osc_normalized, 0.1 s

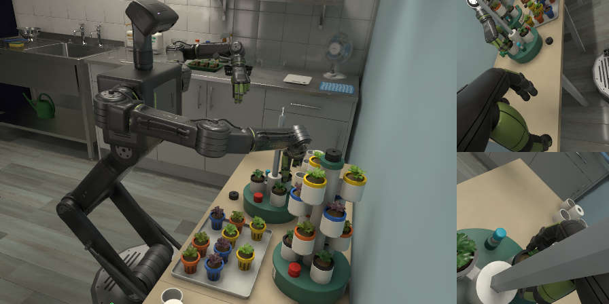R 532 85 121, -2 1 -100, -15 99 1, 46, tips 15 15 124, 24 76 125, 7 76 125, -10 43 56, -22 42 51. L 223 448 261, 0 -1 -100, -49 87 -1, 61, tips 15 -8 124, 23 -85 125, 7 -85 125, -10 -40 66, -21 -39 60. Base. Camera 649 -1027 734, -26 86 -44, 95 32 6

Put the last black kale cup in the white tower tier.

[-0.002, 0.001, -0.003, 0.000, 0.000, 0.000, 0.35, 0.000, 0.000, 0.000, 0.000, 0.000, 0.000, 0.000, 0.000, 0.000, 0.000, 0.000, 0.000, 0.000, 0.000, 0.000, 0.000, 0.000, 0.000, 0.000, 0.000, 0.000, -0.28, 0.000, 0.000, 0.000, 0.000, 0.000, 0.000, 0.000, 0.000, 0.000, 0.000, 0.000, 0.000, 0.000, 0.000, 0.000, 0.000, 0.000, 0.000]
